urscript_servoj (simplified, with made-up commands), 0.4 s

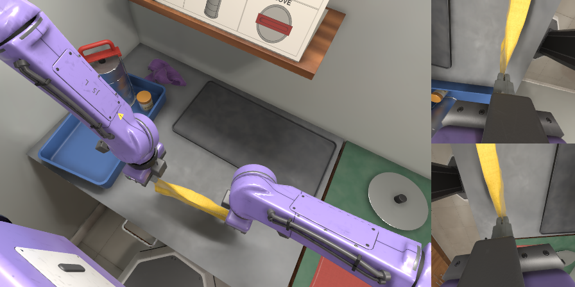R joints 100 35 64 124 -71 -81 12, 365 -81 170, 0 1 -100, 99 15 0, 2. L joints 141 14 23 136 -62 -31 4, 329 155 169, -1 0 -100, -99 -15 1, 2. Torso joints 833. Base. Camera 219 -79 798, 40 22 -89, 55 -84 4
right: servoj([1.7528, 0.6133, 1.1160, 2.1574, -1.2351, -1.4101, 0.2039])
right: rq_move(250)
left: servoj([2.4588, 0.2509, 0.4053, 2.3813, -1.0761, -0.5425, 0.0744])
left: rq_move(250)
set_torso([0.833])
set_base([0.000, 0.000, 0.0000])

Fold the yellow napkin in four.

right: servoj([1.7070, 0.5787, 1.1003, 2.0772, -1.2349, -1.3922, 0.1532])
right: rq_move(255)
left: servoj([2.3681, 0.2395, 0.3953, 2.3062, -1.0771, -0.5397, 0.0418])
left: rq_move(255)
set_base([0.000, 0.000, 0.0001])
